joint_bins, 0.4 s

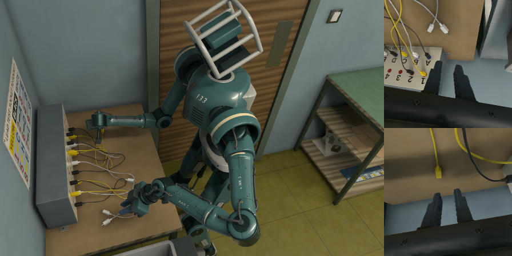R joints 24 -5 -5 84 -46 -106 79, 490 -309 84, 3 -67 -75, 100 6 -1, 22. L joints 63 73 -86 129 36 -48 54, 452 233 164, 63 -23 -74, 34 94 -1, 22. Torso joints 460. Base. Camera 482 843 1176, -28 -65 -70, -94 32 8

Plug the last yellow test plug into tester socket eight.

131 125 145 105 120 131 154 51 128 128 128 128 128 128 128 51 128 128 128 128
